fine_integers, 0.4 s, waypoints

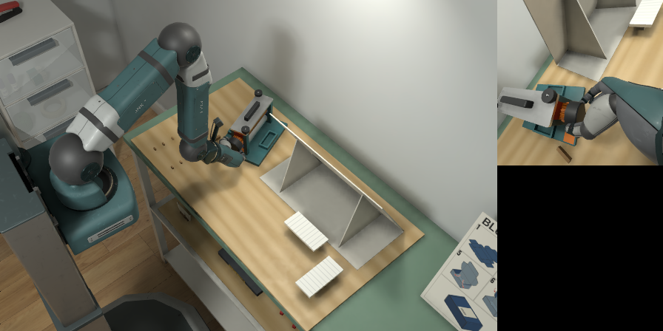R 528 114 89, 53 69 -50, 38 -72 -59, 27, tips 15 18 124, 14 74 125, 6 45 63. Base. Camera -62 -895 1467, 33 52 -78, 83 -56 -2
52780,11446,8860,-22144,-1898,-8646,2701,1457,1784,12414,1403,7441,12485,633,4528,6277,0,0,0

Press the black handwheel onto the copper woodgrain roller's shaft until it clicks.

52431,11377,8848,-22145,-1893,-8616,1219,1582,3595,12014,1706,5654,12087,635,4531,6267,-12,0,-4
